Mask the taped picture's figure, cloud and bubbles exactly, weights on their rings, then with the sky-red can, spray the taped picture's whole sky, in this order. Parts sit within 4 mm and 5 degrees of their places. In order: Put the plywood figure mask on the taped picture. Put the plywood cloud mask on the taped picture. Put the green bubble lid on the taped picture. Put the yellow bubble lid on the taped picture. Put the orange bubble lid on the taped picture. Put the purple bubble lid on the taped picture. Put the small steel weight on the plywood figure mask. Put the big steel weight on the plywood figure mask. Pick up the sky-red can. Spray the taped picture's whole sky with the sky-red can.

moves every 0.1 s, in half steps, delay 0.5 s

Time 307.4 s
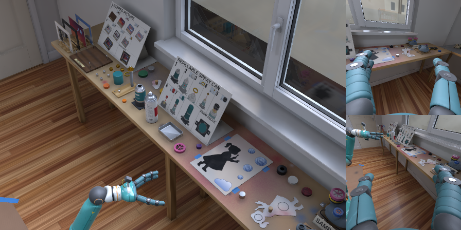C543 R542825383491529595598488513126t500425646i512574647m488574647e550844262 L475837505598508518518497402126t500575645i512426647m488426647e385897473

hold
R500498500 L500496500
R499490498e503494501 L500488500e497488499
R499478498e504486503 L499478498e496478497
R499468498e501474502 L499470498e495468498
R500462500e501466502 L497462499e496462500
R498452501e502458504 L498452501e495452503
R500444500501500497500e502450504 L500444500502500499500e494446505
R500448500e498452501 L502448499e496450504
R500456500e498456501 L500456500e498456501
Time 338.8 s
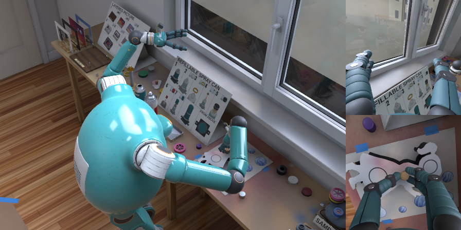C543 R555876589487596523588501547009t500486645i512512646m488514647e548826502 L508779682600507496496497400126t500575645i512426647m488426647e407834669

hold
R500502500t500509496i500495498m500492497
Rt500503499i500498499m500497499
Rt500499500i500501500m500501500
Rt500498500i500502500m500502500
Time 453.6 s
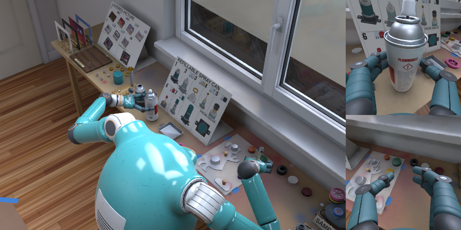C543 R584842538541561568586500448039t500471645i512527646m488528646e578840435 L463859662595527516517499401059t500539645i512464646m488463647e385834581

L574452441475524495500
L566458440477524498500
L558468442477526503500
L554474442476528505500
R498500501t500495500i500505500m500504500 L552480438476530505500e531484540
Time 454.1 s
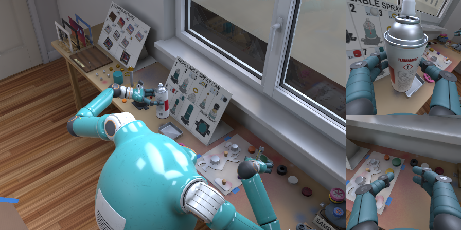C543 R584841538541561568586500448039t500471645i512527646m488528646e578840435 L479843651597523496500482402059t500539645i512464646m488463647e385828588

R493498504503494501500t500489500i500511500m500510500 L549482433479530506500
R484492508506486504500 L548480430479528508500
R475486512511476504500t500494500 L541478430479528512500
R468486516513470505500 L536480433482530518500
R465486520514468506500 L530480434486530521500
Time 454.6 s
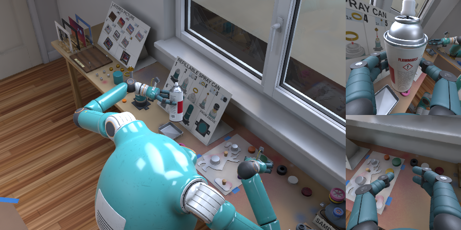C543 R584842538541561568586500448039t500471645i512527646m488528646e578840435 L497833634593519469478460411059t500539645i512464646m488463647e391825598

R463484520515468508500 L525480429487528520500
R463482520517468507500 L519480430488528521500
R465484520516468505500e506482481 L515478435491526522500
R465484520516466505500e511478486 L510478439495524525500
R465484520514466506500e512480492 L506480441498524528500
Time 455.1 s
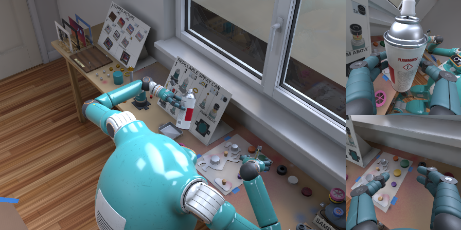C543 R579839541528557577592506462059t500461645i512537646m488537646e578839432 L509829616579519442461441429059t500539645i512463646m488463647e401821608

R463484520514468506500e511484499 L501478439498526528500
R464482522516468505500 L498476441499526530500
R464484522517466507500 L494478447504522531500
R464484522515468508500 L491478455509518531500
R462482523514468506500 L487478460512516532500
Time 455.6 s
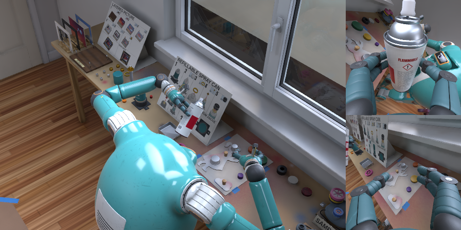C543 R568834547500546589599515493060t500461645i512538646m488538646e579836427 L513823597557526422459427446059t500539645i512463646m488463647e410814616

R461482524514468506500 L482478460513516531500
R462482523516468505500 L481476462516514532500
R464484522516466505500 L482476469518512531500
R464484522514466506500 L484478477520508530500
R466484521514468506500 L484482481523506529500
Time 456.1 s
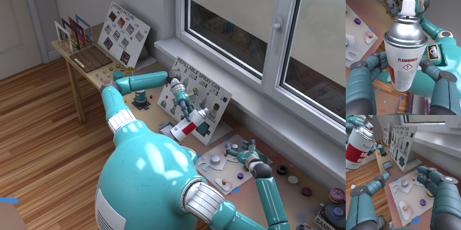C543 R558829553471532590595519524060t500461645i512538646m488538646e582832429 L512818582530540413470418452059t500539645i512463646m488463647e421805622

R466484521516468505500 L484486486525506528500
R464484522516468505500 L483490488525506528500
R463486520516468505500 L482498491527504527500
R459488516513470505500 L481504494528500524500
R452488511508480503500 L479512495530498521500
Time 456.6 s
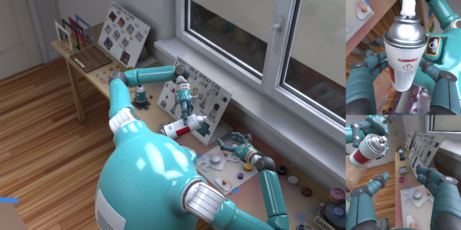C543 R548824559443517581582519554060t500461645i512538646m488538646e582836441 L507813572505558419488419442059t500539645i512463646m488463647e432796626

R446488504505490502500 L476516496530498521500
R448494499 L477522498529498519500
R455496495 L479524499526498516500
R469498495 L487518500517498512500
R481500498 L494508501510500506500
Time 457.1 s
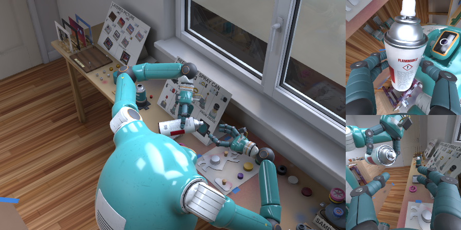C543 R537820564422503562562513577060t500461645i512538646m488538646e577842458 L502812569485574435504435424059t500539645i512463646m488463647e441789628

R493500499
R497500499 L500498500501500502500
L500498500
hold
hold
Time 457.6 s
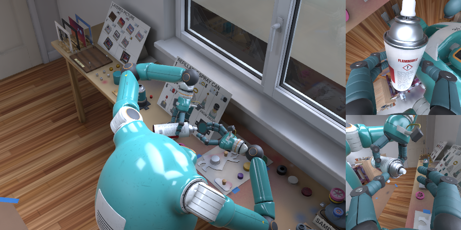C543 R525818564419500559558512580060t500461645i512538646m488538646e575844461 L496818569474585454515456411059t500539645i512463646m488463647e446786628

R483502497 L497496499500500504500
R468504494 L495496498501500506500
R463502494 L497498499500500504500
R469500495
R473498495
R478498495
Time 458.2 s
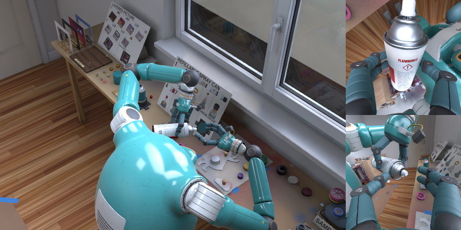C543 R524818564419500559558512580060t500461645i512538646m488538646e575844461 L496819569472585455515458410059t500539645i512463646m488463647e447786628

R479498497
R479498497
R479498497
R480500496
R486500498m500495501 L504496500
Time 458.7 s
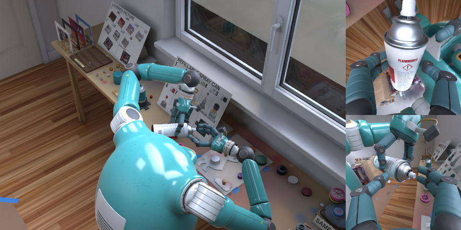C543 R516818563419501559559512580060t500461645i512538646m488538646e574846460 L495819569470584455516458411059t500539645i512463646m488463647e448786628

R488500499m500493501 Lt500466491m500530492
Rm500491501
Rm500489501
Rm500488501 L506496499499500498500
R484500499m500488501
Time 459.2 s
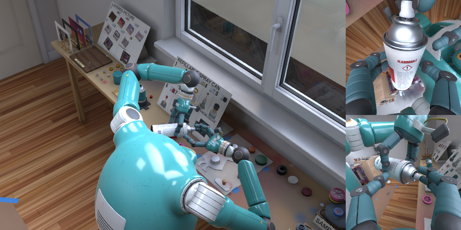C543 R512818562420501560560511580063t500461645i512538646m488543646e573846460 L494819569469584455517459410059t500539645i512463646m488462647e447786628

R479498497m500487501e504496509
R479498497m500486500e504496509
Rm500484500e500500509
Rm500483500
Rm500482500 L509496500
Rm500480499
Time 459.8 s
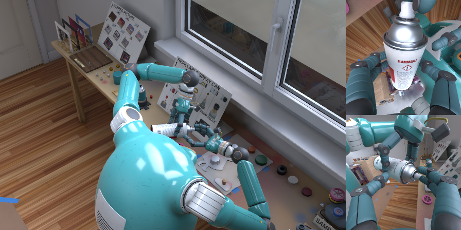C543 R511818562420501560560511579063t500461645i512538646m488543646e573846460 L494819569469584455517459411059t500538645i512463646m488462647e447786628

Rm500479499
Rm500479499 L511496499
R490498494496494502500m500478499 L517494498496500497500
R495494489494494501500m500478498 L524494495495500498500
R503492487492494502500m500477498 L531492491492500497500
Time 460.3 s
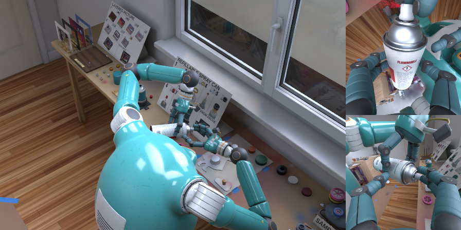C543 R510818562421501561561511579063t500461645i512538646m488544647e575845460 L494819569469584455517459411059t500538645i512463647m488462647e447786628

R508490485490492503500m500476498 L537492489491500495500
R511490486489492501500m500475497 L539492489489500496500
R509490487489494501500 L539492489489500496500
R509490487489494501500m500474497 L538492490489500496500
R510490484489492501500m500474497 L538494490489500496500
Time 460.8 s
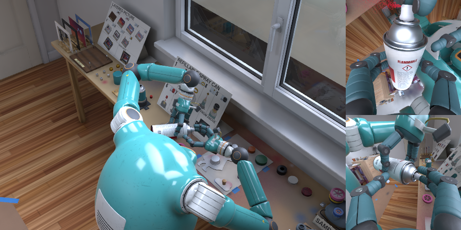C543 R511817562421503561561513578063t500461645i512538646m488543647e576844459 L495818568469583454517457411059t500538645i512463647m488462647e448786628

R511492486488492504500m500473496 L538494490489498496500
R511492486488494504500 L538494492489498496500
R509492487488494504500m500472496 L538494492489498496500
R509494487489492501500m500472496 L538496492489498496500
R509494487489492501500m500471496 L538498492487498497500
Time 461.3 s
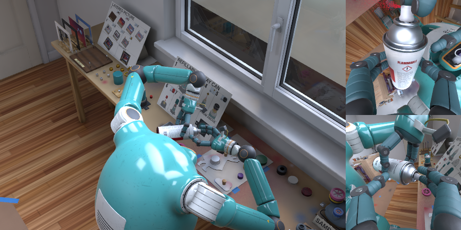C543 R518815559421509561561519577062t500461645i512538646m488542647e581839457 L502817565470579447516449416059t500538645i512463647m488462647e454789628

R509494487488494504500 L538498492487498497500
R509496487488494504500m500470495 L538498492490498498500
R509496487488494504500 L538498492490498498500
R509496487490494503500m500470495 L540498491489498496500
R509496487488492504500m500470495 L538500490489498496500
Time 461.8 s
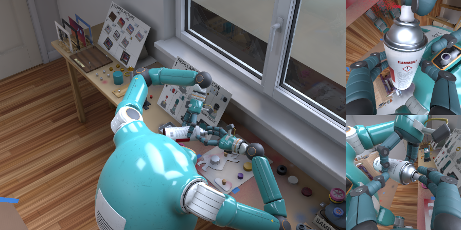C543 R525814556421516559561526575062t500461645i512538646m488541647e585833454 L509817562471574439516441421059t500539645i512463647m488462647e460793627

R509496487488492504500 L538500492489498496500t500465489m500529493
R509496487488494504500m500470494 L538502492487498497500
R509498487490494503500m500470494 L540502491488496499500
R508498485490494503500m500469494 L539502489490496498500
R508498485488494504500 L538502490490496498500
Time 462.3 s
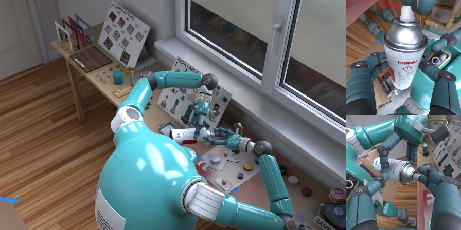C543 R532813554422522558562533571061t500461645i512538646m488540647e588828451 L516817559471567432515433427059t500539645i512463647m488462647e466797625

R509498487488494504500 L538504492489498496500
R509500487488494504500m500469494 L538504492489498496500
R509500487490494503500 L538504492490496498500
R508500485490494503500 L538506490490496498500
R508500485489494505500m500469493 L538506490490496498500
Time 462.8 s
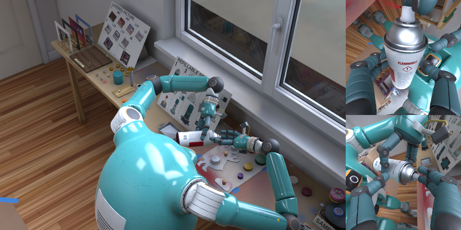C543 R539814551422528555562539568061t500461645i512538646m488540647e591824449 L523817556471561426514426434059t500538645i512463646m488462647e471801623

R509502487489494505500 L539506489490496498500
R512502488490494503500 L540506491490496498500
R513500491492494502500m500469493 L545506496492496497500
R514500497495494503500 L546506502496496496500
R510500502496492502500m500469493 L539504507
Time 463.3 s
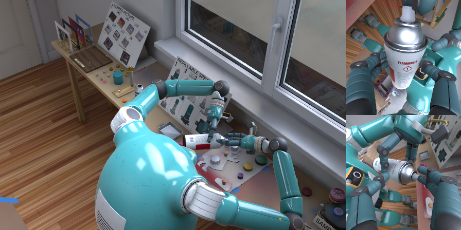C543 R546814548422535552563544564061t500461645i512538646m488539647e593820447 L529819553472554420513420441059t500538645i512463647m488462647e476805620

R502498504499492503500 L532502511501494497500
R493498504
L516498505499496498500
hold
hold
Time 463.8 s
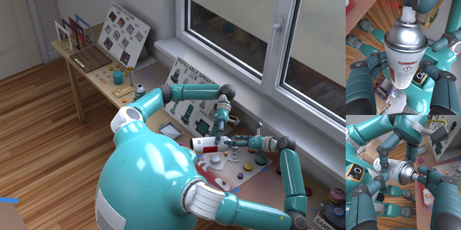C543 R554815546423540550564548561060t500461645i512538646m488538646e594816447 L537821550474548417511416447059t500538645i512463647m488462647e482808616

R487496502502494504500 L516496510502496499500
R491496509504494503500 L519496515504496498500
R487496515505494502500 L517494521507496496500
R481496516508494503500 L510494524510494497500
R471494514511494504500 L500492522510496497500
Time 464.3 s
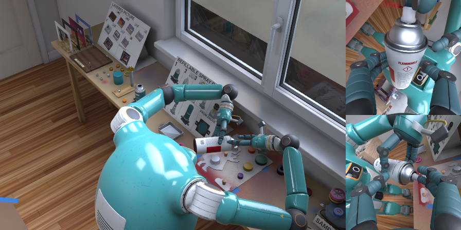C543 R556816547423541549564547561060t500461645i512538646m488538646e594816448 L540821551475549416510415448059t500538645i512463647m488462647e483808616

R461494512512494505500 L491490522511496499500
R458494510510494506500m500470494 L487490518510496502500
R455496509510494506500 L485490519510496502500
R455496509510494506500 L484492517512496501500
R454496507510494506500 L484490517511496499500
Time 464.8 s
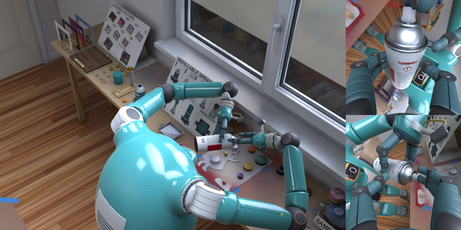C543 R557815550423541550564543563060t500461645i512538646m488538646e594816451 L541821554477553418509418444059t500538645i512463647m488462647e483806617

R454498507510494506500 L486490516511498499500
R454498507510494506500 L486492516510498502500
R456500506510492506500 L486492516512496501500
R454500507512492505500 L486492516511496499500
R454500507512494505500m500471494 L484492517511496499500
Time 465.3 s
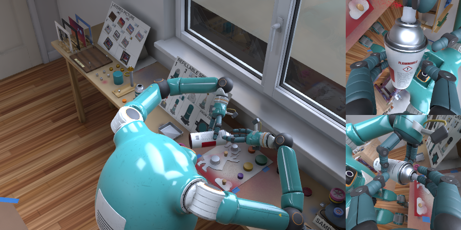C543 R551814553423535553564537567060t500461645i512538646m488538646e593820453 L535819558476560424510423437059t500538645i512463646m488462647e478802620

R453500505509494505500 L483494515512498501500
R453502505509492505500 L485494514512498501500
R454502507510492506500 L485494514511496499500
R454502507510494506500m500472495 L486494516511496499500
R453504505512494505500 L486494516511498499500
